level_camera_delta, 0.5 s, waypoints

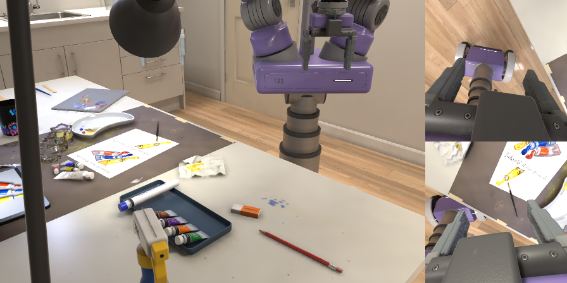R -137 235 1042, 0 100 0, -100 0 4, 94. L 283 237 979, 0 100 0, -100 0 4, 94. Camera 489, -1 41 91, 100 2 0

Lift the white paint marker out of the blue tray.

R500517500 L500518500
